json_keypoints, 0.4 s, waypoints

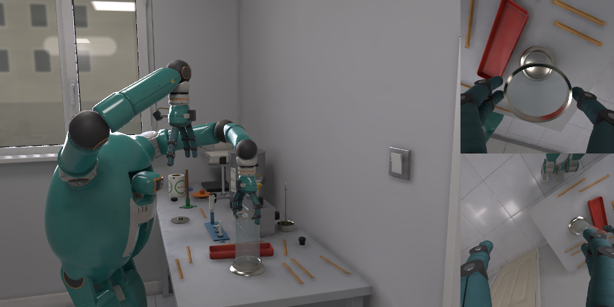R 381 -220 441, 0 0 -100, 0 100 0, 126, tips 0 -75 146, 12 74 147, -12 74 147. L 503 48 194, -1 0 -100, 76 -65 -1, 98, tips 0 58 145, 12 -57 146, -12 -57 147. Base. Camera 840 -1266 614, -28 95 -15, 96 29 -2
{"right": {"points": [380.3, -220.3, 561.3, 380.5, -293.1, 441.2, 380.5, -147.0, 441.4], "thumb": [0.0, -74.9, 145.6], "index": [11.5, 73.6, 146.7], "middle": [-11.5, 73.6, 146.7]}, "left": {"points": [504.1, 47.6, 314.1, 548.1, 9.4, 193.7, 458.8, 86.7, 194.5], "thumb": [0.0, 58.3, 145.1], "index": [11.5, -56.9, 146.5], "middle": [-11.5, -56.9, 146.6]}, "base": [0.0, 0.0, 0.000]}

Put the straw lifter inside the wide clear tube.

{"right": {"points": [380.1, -220.4, 561.4, 380.4, -293.2, 441.3, 380.4, -147.1, 441.6]}, "left": {"points": [512.9, 60.6, 364.9, 551.0, 29.1, 244.6, 473.4, 92.8, 245.2], "thumb": [0.0, 45.3, 145.1], "index": [11.5, -44.9, 146.5], "middle": [-11.5, -44.9, 146.6]}}
